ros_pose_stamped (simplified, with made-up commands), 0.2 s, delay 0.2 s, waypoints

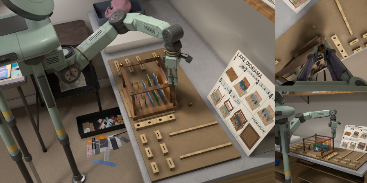R 672 -295 201, 0 0 -100, -68 -73 0, 16. Base. Camera 117 -1370 1126, 25 73 -63, 92 -39 -9
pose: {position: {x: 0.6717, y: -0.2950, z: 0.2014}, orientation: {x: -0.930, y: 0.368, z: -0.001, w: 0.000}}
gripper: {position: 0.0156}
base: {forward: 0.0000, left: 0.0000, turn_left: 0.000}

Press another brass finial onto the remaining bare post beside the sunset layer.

pose: {position: {x: 0.6712, y: -0.2944, z: 0.1974}, orientation: {x: -0.931, y: 0.365, z: 0.001, w: 0.000}}
gripper: {position: 0.0278}
base: {forward: -0.0005, left: -0.0003, turn_left: 0.000}
